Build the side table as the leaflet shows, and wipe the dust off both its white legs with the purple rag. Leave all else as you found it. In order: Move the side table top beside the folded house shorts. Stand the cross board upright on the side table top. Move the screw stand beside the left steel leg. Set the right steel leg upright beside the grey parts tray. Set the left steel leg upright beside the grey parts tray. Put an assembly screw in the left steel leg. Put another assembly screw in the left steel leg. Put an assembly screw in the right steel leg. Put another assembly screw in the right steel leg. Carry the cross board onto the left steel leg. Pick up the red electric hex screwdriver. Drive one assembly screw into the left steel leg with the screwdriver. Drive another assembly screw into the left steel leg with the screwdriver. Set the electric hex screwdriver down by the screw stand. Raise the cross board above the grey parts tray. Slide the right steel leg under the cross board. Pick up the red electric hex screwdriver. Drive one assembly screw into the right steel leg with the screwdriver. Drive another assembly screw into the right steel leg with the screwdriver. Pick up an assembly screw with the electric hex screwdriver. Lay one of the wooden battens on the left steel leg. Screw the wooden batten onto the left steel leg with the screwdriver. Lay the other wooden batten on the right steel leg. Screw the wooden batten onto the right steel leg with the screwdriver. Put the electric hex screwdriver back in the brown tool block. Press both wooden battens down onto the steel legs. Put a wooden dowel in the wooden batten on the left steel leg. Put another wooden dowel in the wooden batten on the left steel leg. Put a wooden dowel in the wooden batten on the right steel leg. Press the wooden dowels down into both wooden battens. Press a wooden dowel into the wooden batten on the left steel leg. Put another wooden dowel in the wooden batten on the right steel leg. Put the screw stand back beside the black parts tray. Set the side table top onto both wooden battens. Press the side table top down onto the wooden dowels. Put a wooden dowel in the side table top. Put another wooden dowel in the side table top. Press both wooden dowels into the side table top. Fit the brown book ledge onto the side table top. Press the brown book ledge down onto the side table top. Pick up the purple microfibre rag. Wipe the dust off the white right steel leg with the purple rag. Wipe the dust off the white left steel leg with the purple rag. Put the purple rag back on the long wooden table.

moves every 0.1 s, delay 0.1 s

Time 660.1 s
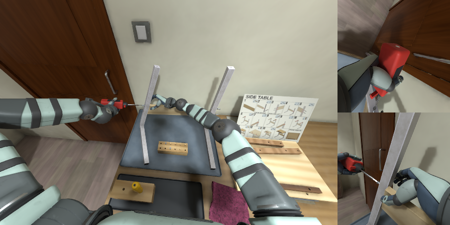C548 R472623377417554487464464586049t513508604i518571606m504570606r489571602e551585304 L425612373513499599537407494011t517475601i518448604m504454601r490447601e399543283 E506548

hold
L500498499
L499498498
L499498498
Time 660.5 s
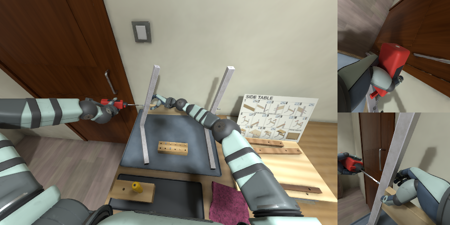C548 R472623377417554487464464586049t513508604i518571606m504570606r489571602e551585304 L425612373513499599537407494011t517474601i518448604m504455601r490447601e399543283 E506548

L498498498
L498497498
L498496498
L499496498
